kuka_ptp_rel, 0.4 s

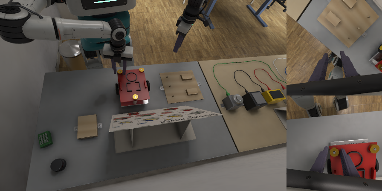R joints 102 15 -104 111 -82 76 118, 351 -9 110, 0 0 -100, 42 91 0, 38. L joints 107 78 -94 127 100 -98 -93, 340 330 183, 0 0 -100, 62 -78 0, 38. Torso joints 353. Base. Camera 813 -123 736, -40 25 -88, 37 93 10

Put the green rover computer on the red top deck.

R: PTP_REL {A1 3.56, A2 5.96, A3 1.87, A4 1.20, A5 3.99, A6 2.84, A7 -0.86}
R: GRIP(46.1)
L: PTP_REL {A1 0.14, A2 -0.20, A3 0.10, A4 -0.07, A5 0.18, A6 -0.19, A7 0.15}
SET_torso({t1 -1.2})
